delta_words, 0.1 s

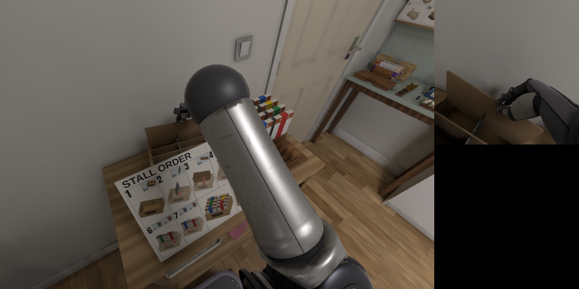R -147 461 523, -46 89 -7, -31 -9 95, 0, tips 13 33 105, 20 44 106, 5 44 105, -8 36 46. Base. Head -29 49. Camera 649, 0 75 66, 100 0 0

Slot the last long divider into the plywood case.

R left 3 down 4 near 1 tipright 1 open 1t502509497i499495498m500496498r500500500 B500500500
